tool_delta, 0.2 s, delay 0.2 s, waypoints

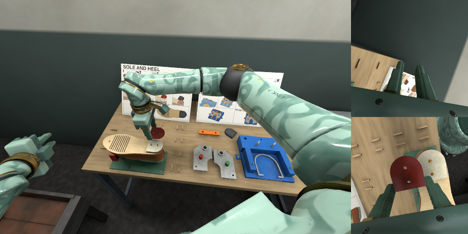R -97 445 355, 12 99 -2, -12 -1 -99, 55. L -436 401 279, -29 41 87, -12 -91 39, 22. Base. Head -24 46. Camera 1425, 0 72 70, 100 0 0

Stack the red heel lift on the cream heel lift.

R500541501500500499490 L500500500500499500500 B500500500 E502500
